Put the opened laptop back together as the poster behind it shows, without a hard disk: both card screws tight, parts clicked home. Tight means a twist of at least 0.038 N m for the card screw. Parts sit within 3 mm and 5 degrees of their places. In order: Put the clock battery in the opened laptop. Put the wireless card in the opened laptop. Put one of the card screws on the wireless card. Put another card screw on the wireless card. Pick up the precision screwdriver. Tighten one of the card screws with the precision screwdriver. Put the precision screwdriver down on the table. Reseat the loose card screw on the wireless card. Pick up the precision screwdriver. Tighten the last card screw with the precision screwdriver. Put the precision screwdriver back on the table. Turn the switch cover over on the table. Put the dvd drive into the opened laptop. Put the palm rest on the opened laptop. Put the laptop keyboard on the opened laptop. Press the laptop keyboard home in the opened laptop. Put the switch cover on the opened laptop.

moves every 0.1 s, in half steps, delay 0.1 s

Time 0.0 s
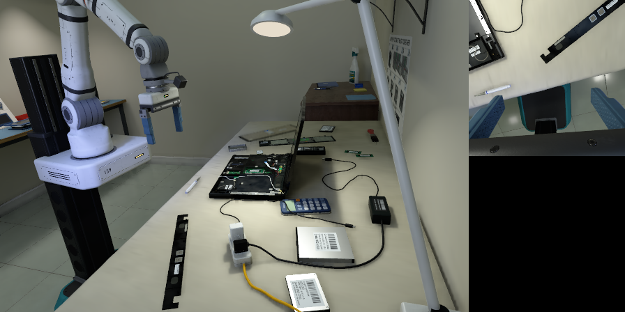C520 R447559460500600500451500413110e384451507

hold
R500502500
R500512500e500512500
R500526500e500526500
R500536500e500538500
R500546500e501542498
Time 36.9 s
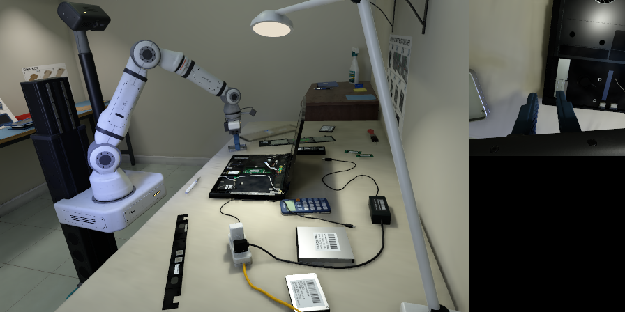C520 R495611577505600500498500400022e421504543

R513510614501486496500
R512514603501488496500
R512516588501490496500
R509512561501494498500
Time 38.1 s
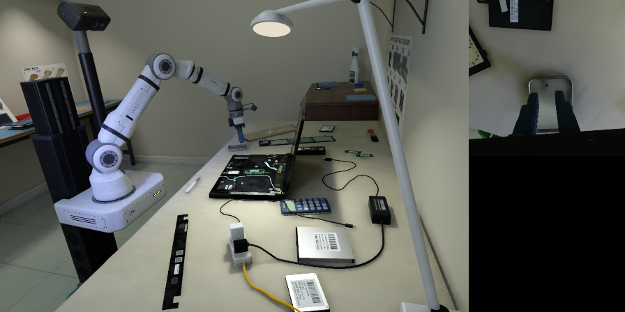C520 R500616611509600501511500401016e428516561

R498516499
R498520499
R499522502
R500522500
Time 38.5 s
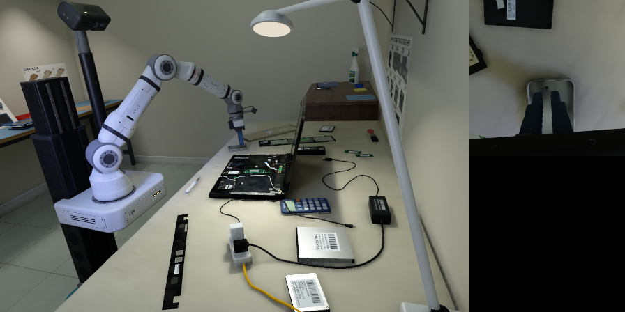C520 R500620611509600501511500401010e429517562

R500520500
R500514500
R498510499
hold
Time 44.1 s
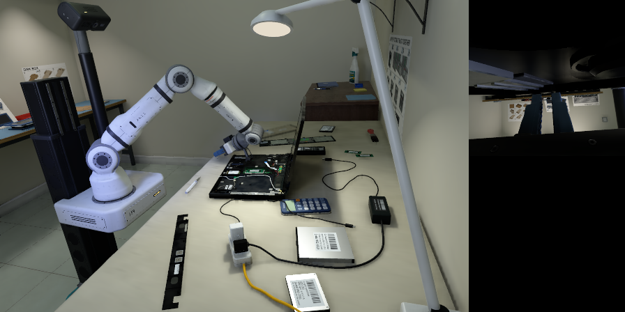C520 R469619582424547546448500414012e449527539

R490478488496492499505
R481466476494478500500
R476460467488464498500
R474462462484450496497
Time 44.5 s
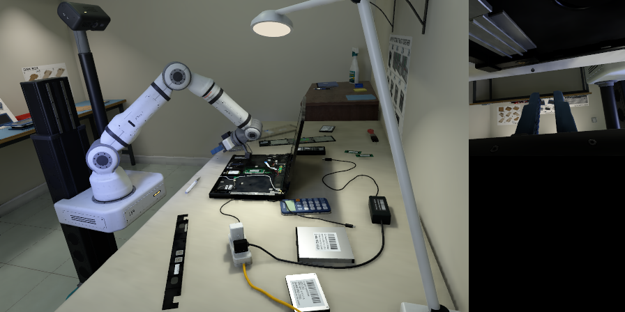C520 R466613578420549535458497409017e446524539

R472468462482438497500
R477476466479430499500
R483480470479428499500
R486484474481428499500
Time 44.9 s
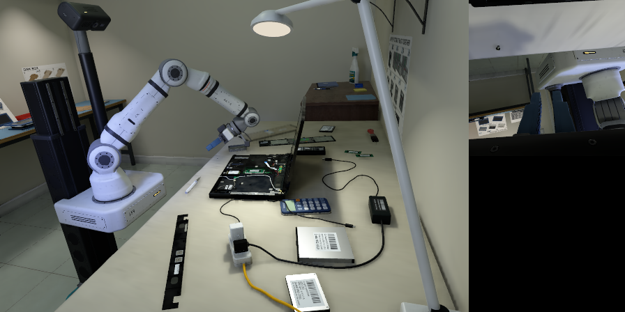C520 R461607570416553490502484401014e442521546

R491488478483428500500
R494490481484428503500
R497492484483426504500
R500494487483426506500
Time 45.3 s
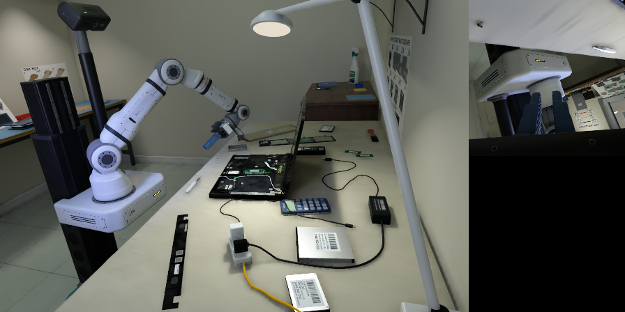C520 R460604565433548443551474418014e436521558

R503494493483426506500
R506496496482426508500
R507498498482424508500
R510502502483426511500
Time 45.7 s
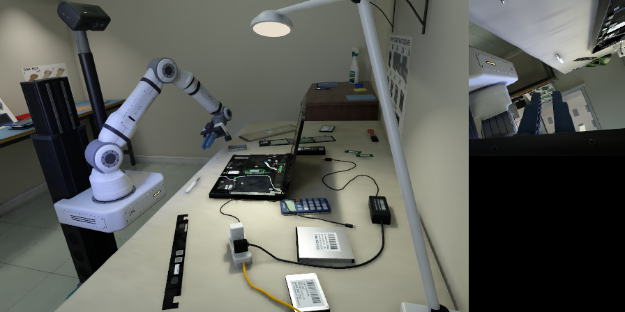C520 R461603564472536411587469461014e428520568

R511502506483428511500
R513504511481430510500
R513508516479430509500
R514512518479432509500
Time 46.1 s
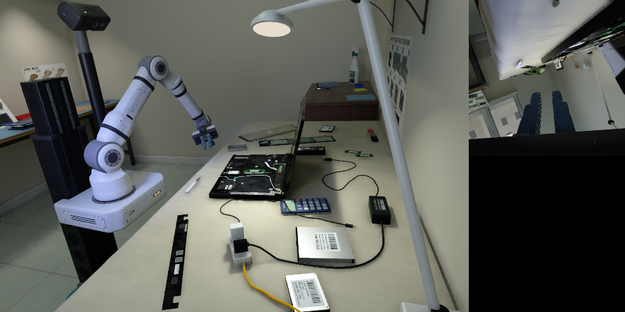C520 R464605566526521406595476521014e415518577

R515514523481436510500
R515516527479438509500
R518522532479438509500
R518532537480442507500
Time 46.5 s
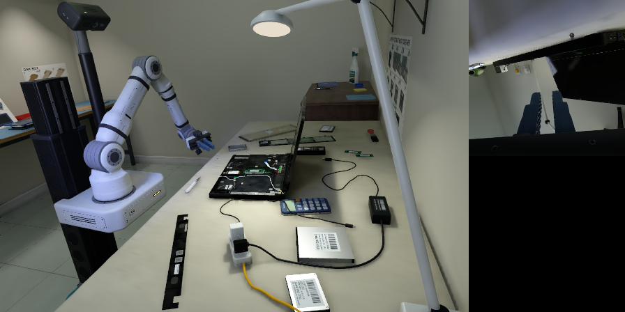C520 R467608571562512422579488560014e410517580

R519540541483450506500
R516546538487464506500
R513544528492478503500
R509538516497490501500
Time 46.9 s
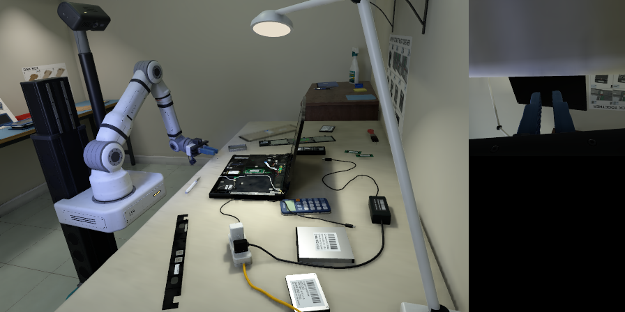C520 R470616579583507445556499583014e409522586

R503528508500496500500
R501518503
R500510500
hold
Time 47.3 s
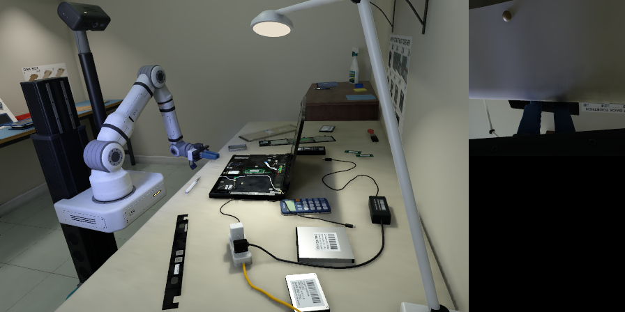C520 R471622580585507447553500585014e411528590

hold
R500502500
R500500500
R499500504
R496500505
hold
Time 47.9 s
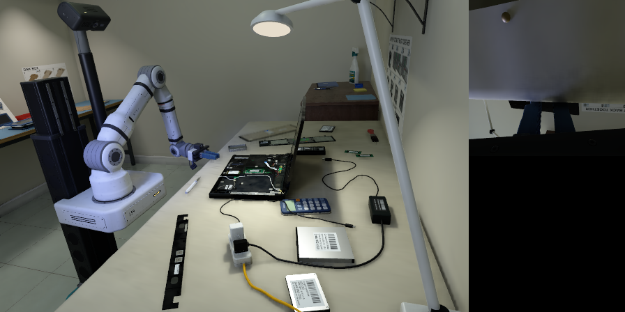C520 R471622581585507447553500585014e410528591

R497502501
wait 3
R500500500499500502497
hold
hold
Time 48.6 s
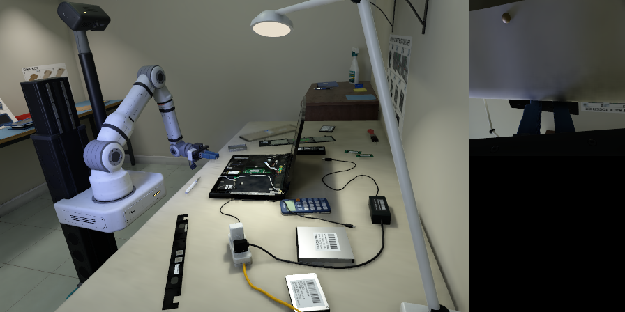C520 R471622581585507447553500585012e410528591

hold
R500500500500500500497
hold
R500500500500500500497
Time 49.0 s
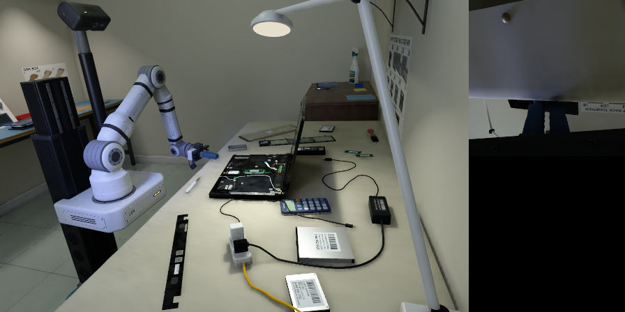C520 R471622581585507447553500585006e410528591

hold
R500500500500500500507
hold
hold
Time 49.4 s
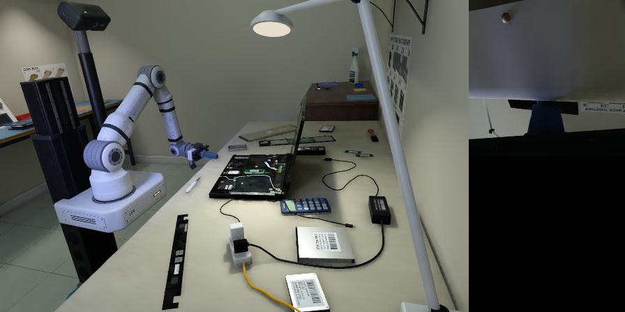C520 R471622581585507447553500585000e410528591

hold
hold
R500496500
R501488498502502501500
R504476491505508498500
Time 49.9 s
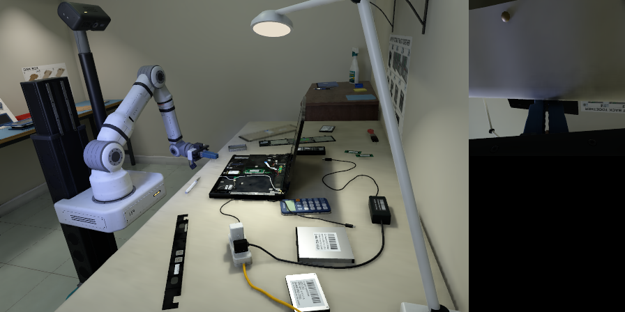C520 R471621581585507447553500585004e410528591

R508466479513516494500
R510462467522528491500
R512464457530540488500
R515472454535548486500
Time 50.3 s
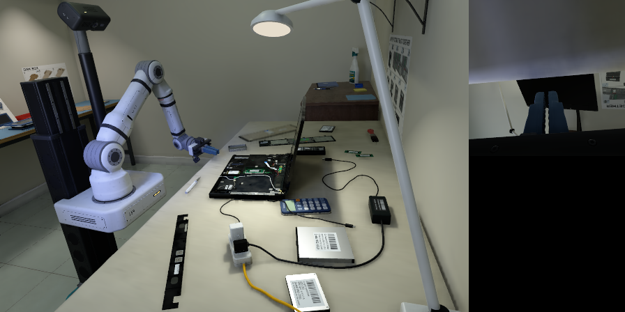C520 R472614576576510436565487575004e410522585

R514478452539552483500
R514484452541556483500
R514486452542556484500
R513490454541556481500
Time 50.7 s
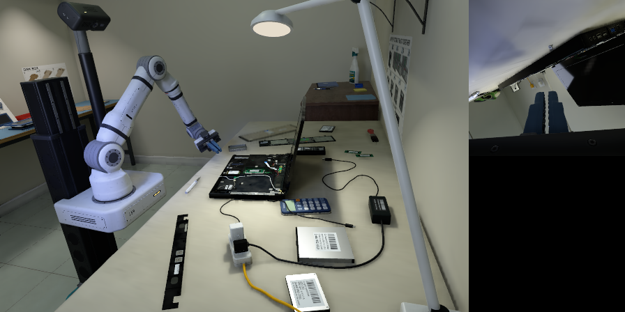C520 R475610566548525416585461537004e415518577

R513492456541554481500
R514496458541554483500
R515496461541554483500
R515498461541552483500
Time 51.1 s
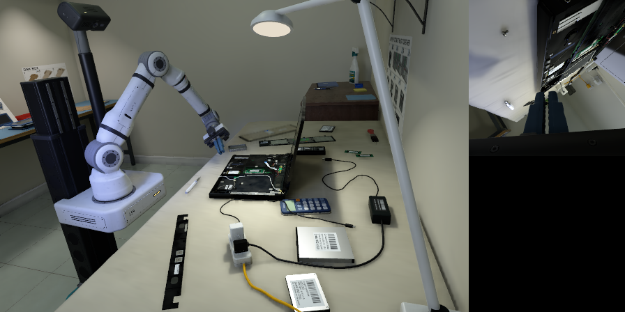C520 R478608556517547414583446487004e421513566

R516498463541552483500
R516498463540554485500
R517500466540552485500
R517500466541552483500
